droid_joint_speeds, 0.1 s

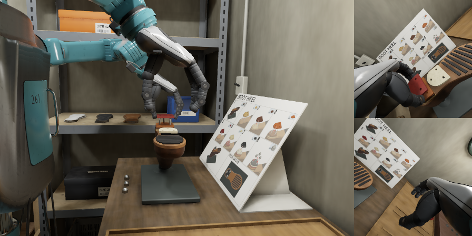R joints 107 63 -83 137 -111 91 -101, 414 -230 267, 0 0 -100, 100 -10 0, 69, tips 15 5 124, 21 89 126, 4 89 125. L joints 106 39 -100 123 58 -76 83, 471 111 199, 0 0 -100, -99 11 0, 51, tips 15 -14 124, 24 -79 125, 7 -79 125. Torso joints 343. Base. Camera 308 -702 314, 24 96 -15, 97 -24 2

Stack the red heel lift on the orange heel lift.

[0.01, 0.01, 0.00, 0.02, 0.01, 0.01, 0.01, 0.28, 0.000, 0.000, 0.000, 0.000, 0.000, 0.000, 0.000, 0.000, 0.000, -0.02, 0.00, -0.01, 0.02, -0.03, 0.00, 0.03, 0.63, 0.000, 0.000, 0.000, 0.000, 0.000, 0.000, 0.000, 0.000, 0.000, 0.000, 0.000, 0.000, 0.00]
